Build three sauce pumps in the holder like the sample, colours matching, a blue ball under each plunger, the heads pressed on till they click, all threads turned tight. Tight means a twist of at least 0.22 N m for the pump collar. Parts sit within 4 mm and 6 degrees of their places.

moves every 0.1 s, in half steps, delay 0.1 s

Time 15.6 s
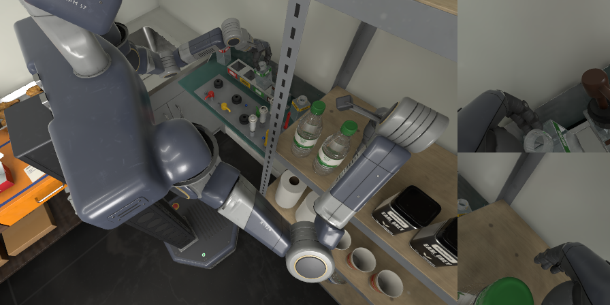C560 R575627328500600500558500581096t515488623i521606624m504606625r487607622l472604602e528630263 L520668449513599498429508430028t515477624i524434625m507433625r490457556l478458551e423651438

L503504499499500506500
L503504499500500504500
L505504498500500504500
L505504498500500504500
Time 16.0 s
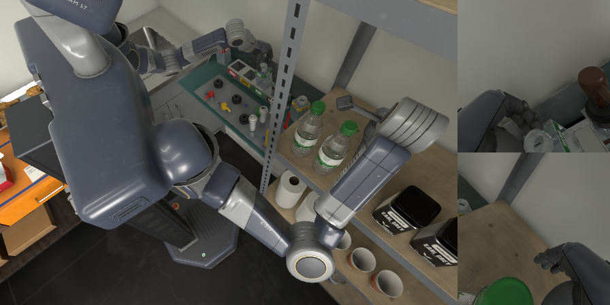C560 R575627328500600500558500581096t515488623i521606624m504606625r487607622l472604602e528630263 L522669449509600498429505430028t515477624i524434625m507433625r490457556l478458551e425650439

L503504499500500504500
L503504499500500504500t503481495i499508498m499509497
L503506499500500504500t503485496i499507498m499508497
L503506499500500504500
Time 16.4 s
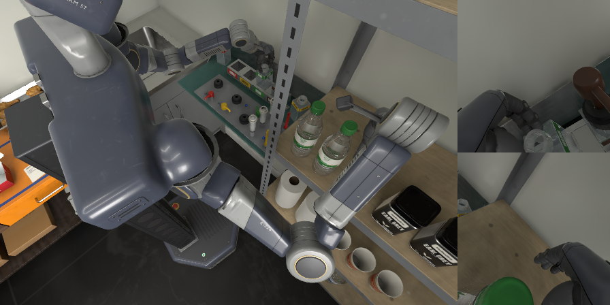C560 R575627328500600500558500581096t515488623i521606624m504606625r487607622l472604602e528630263 L523671449505600499428503430028t516477624i524433625m506433625r490457556l478458551e428648439

L503506499
L504506500499500502500
L503506499498500504500
L500504500
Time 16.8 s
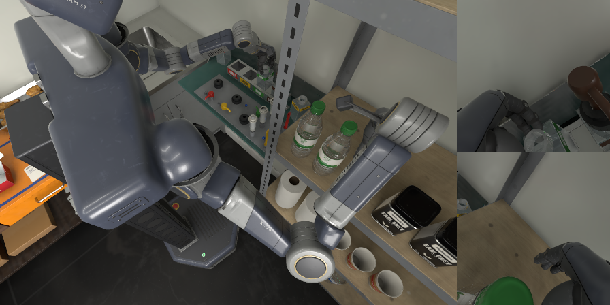C560 R575627328500600500558500581096t515488623i521606624m504606625r487607622l472604602e528630263 L524672449503600498428501430029t516477624i524433625m506433625r490457556l478458551e430648439

L500506500
L498508499
L496508498t500484497m500507498
L496508500502500501500
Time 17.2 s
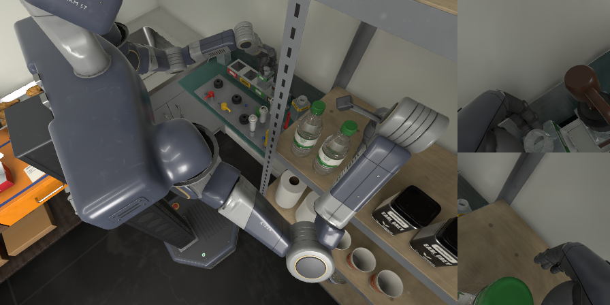C560 R575627328500600500558500581096t515488623i521606624m504606625r487607622l472604602e528630263 L525674449502600498428500430029t516477624i524433625m506433625r490457556l478458551e430648438

L497508501
L498508499500500500500
L498508499
L497506501
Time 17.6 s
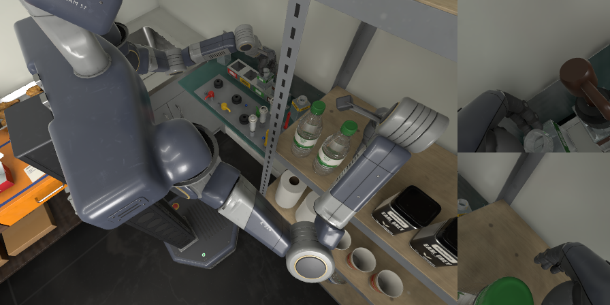C560 R575627328500600500558500581096t515488623i521606624m504606625r487607622l472604602e528630263 L525676449501600499428500430029t515477625i524433625m506433625r490457556l478458551e429649438

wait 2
Lt501488497i500505499m500506498
L496498500t500496499i500502499m500502499
Lt500501500i500499500m500499500
L497496501t500502500i499498500m500498500
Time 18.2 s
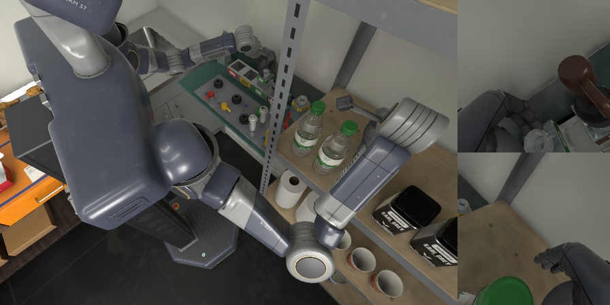C560 R575627328500600500558500581096t515488623i521606624m504606625r487607622l472604602e528630263 L524677449501600499428500430031t515478624i524432625m506432625r490457556l478458551e429649438

L498484499t500503500i500497500m500497500e505488509
L498466499t500504500i500496500m500496500e507480514
L498440499500506500500t500511500i500488500m500488500r500501502l500501504
L498418495500510500500t500512500i500485500m500485500r500502506l500501503
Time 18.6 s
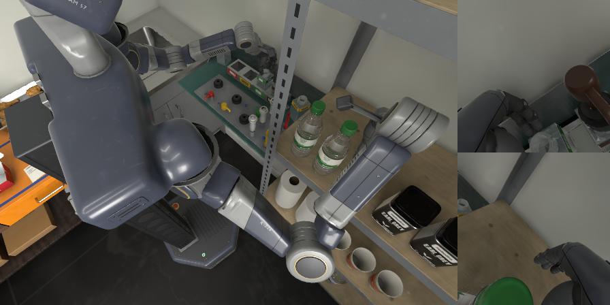C560 R575627328500600500558500581096t515488623i521606624m504606625r487607622l472604602e528630263 L525669449501600499427500432042t515483625i524427625m506426626r490458556l478459551e430645440

L505408480500514500500t500509500r500501505l501502506
L511412461500518500500l500501503
L522436437500520500500r500500502e541462507
L533464418500520500500r500500502l500500502e548470495
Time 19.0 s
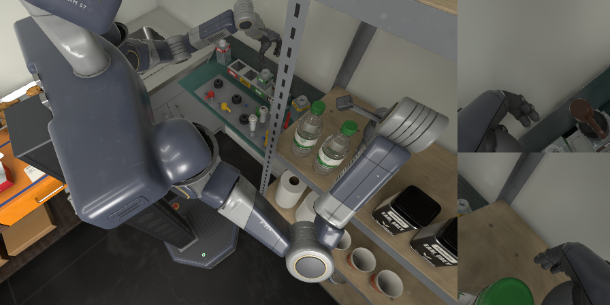C560 R574627328500600500558500581096t515488623i521606624m504606625r487607622l472604602e528630263 L528652441501600499419500441062t515492625i524415625m506414625r490459562l478460556e438637443

L547480416502518501500e558474484
L561488422500518500500r500500502
L573496434500518500500r500500502l501500502
L578508443500518500500
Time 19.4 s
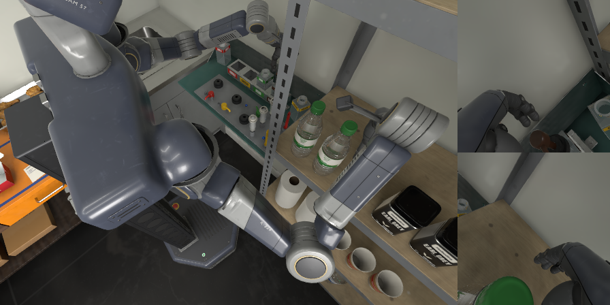C560 R575627327500600500558500581096t515488623i521606624m504606625r487607622l472604602e528630263 L541649424500600499412500453063t515492625i524415625m506414625r490459564l478461558e451632438

L570534448500520500500
L556558453501520498500r500501501
L540574459501516498500e517516472
L528574467501514498500
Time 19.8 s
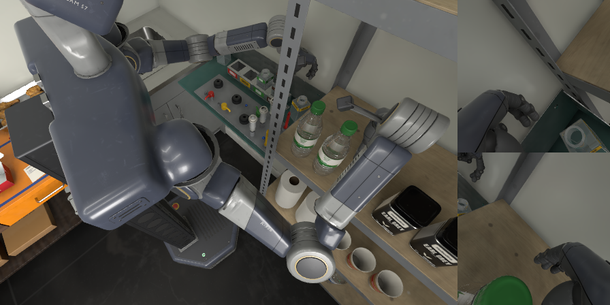C560 R575627327500600500558500581096t515488623i521606624m504606625r487607622l472604602e528630263 L555660413499600500406499466063t515492625i524415625m506414625r490460566l479461559e459632431

L518560475
L512540483
L503518493
hold
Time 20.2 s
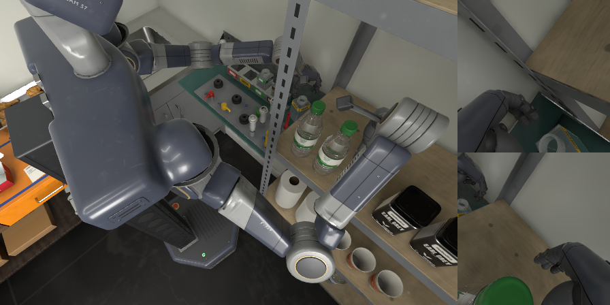C560 R575627327500600500558500581096t515488623i521606624m504606625r487607622l472604602e528630263 L558670409500600500405500470063t515492625i524415625m506414625r490460566l479461559e460635427

hold
L497498503
L497500501500502500500t500496500i500505500m500504500
L497508501t500495500m500505500
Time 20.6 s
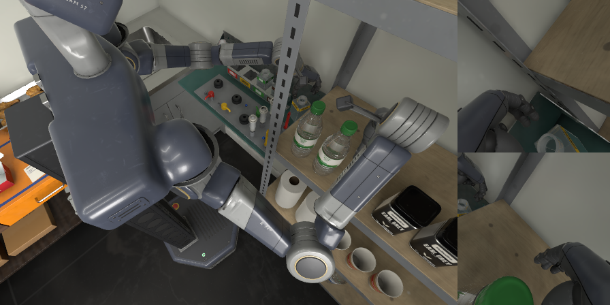C560 R575627327500600500558500581096t515488623i521606624m504606625r487607622l472604602e528630263 L558670409500600500405500470061t515492625i524416625m506415625r490460566l479461559e460635427

L497516501i500505500m500505500
L497524501t500496500i500505500m500505500
L496528498t500496500i500505500m500505500
L496526500t500496500i500505500m500505500
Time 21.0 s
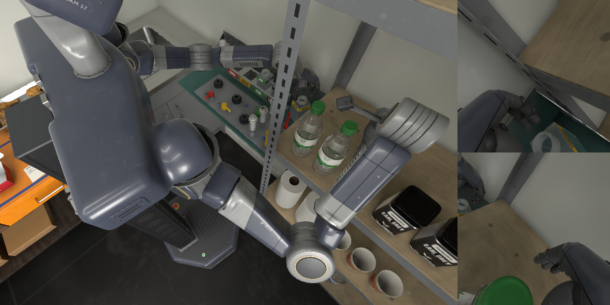C560 R575627327500600500558500581096t515488623i521606624m504606625r487607622l472604602e528630263 L558675409500600500404500470049t515486625i524423625m506422626r490460566l479461559e459637426

L497520501t500496500i500505500m500505500
L497510501t500496500i500505500m500505500
Lt500496500i500505500m500505500
Lt500496500i500505500m500505500
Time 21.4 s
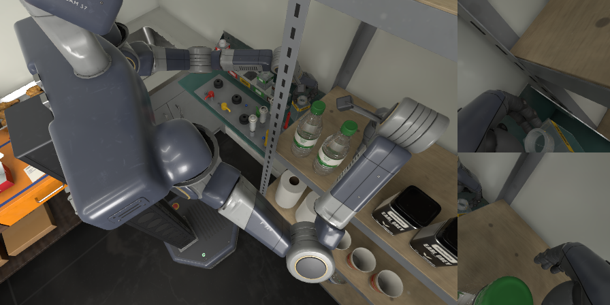C560 R575627327500600500558500581096t515488623i521606624m504606625r487607622l472604602e528630263 L558678409500600500405500470038t515481625i524429625m506428625r490460566l479461559e459638426

Lt500495500i500505500m500505500
Lt500495500i500505500m500505500
Lt500495500i500501500m500505500
Lt500500499m500506500
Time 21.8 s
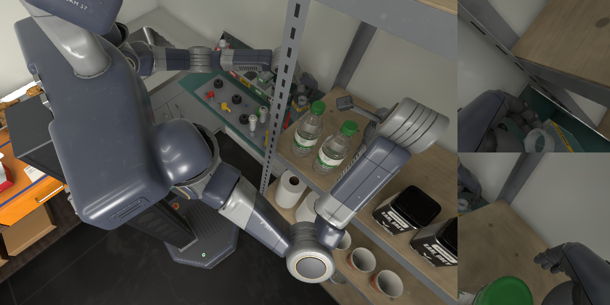C560 R575627327500600500558500581096t515488623i521606624m504606625r487607622l472604602e528630263 L558678409500600500405500470031t515478625i524432626m506433626r490460566l479461559e459638426

Lt500494499i499503499m500502499
Lt501485496i499508498m500505497r500500498l500500498
Lt501478495i499510498m500507496r500500497
L496496500t501483496i499508498m500507497l501500497
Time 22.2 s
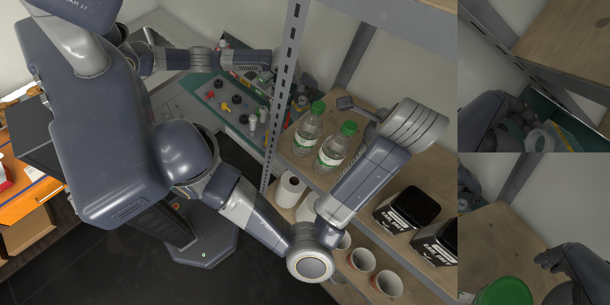C560 R575627327500600500558500581096t515488623i521606624m504606625r487607622l472604602e528630263 L558678409500600500405500470029t515477624i524433625m506434625r490460564l478461558e459638426

L496482500r500500497
L497462501t501483496r500500497l501499498
L497434501499500497500i499509498l501500498e512470512
L497412501499498497500t502482496m499508497r500500497l500500498
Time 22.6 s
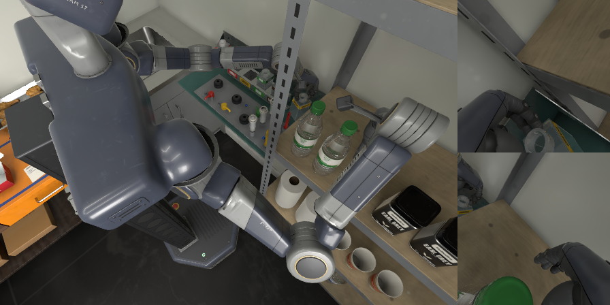C560 R575627327500600500558500581096t515488623i521606624m504606625r487607622l472604602e528630263 L558670409500600500405500470028t515477624i524433625m507434625r490460561l479460555e460635427

L496398500499494497500t502479495i499511497m499509497l500500498
L496394498499492497500t502478494m499510496r500499497l500500498
L495392502499492497500l500499498
L490394507499494497500r500499498l500499498e518444508
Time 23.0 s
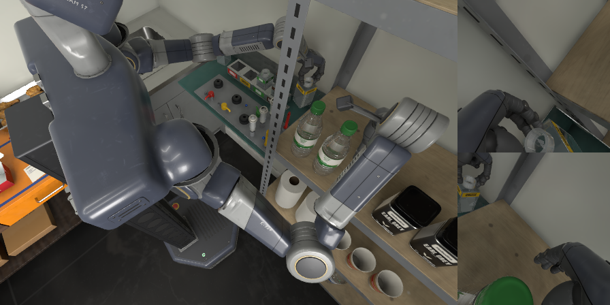C560 R575627327500600500558500581096t515488623i521606624m504606625r487607622l472604602e528630263 L558647409503600499406502465028t515476624i524433625m506434625r490459558l479460553e464626429

L477402522499494497500r500499498e504450520
L460414541499492497500e489464528
L443430558499492497500e472482538
L435446567497492497500i498512497r500498499l500499499e461494542
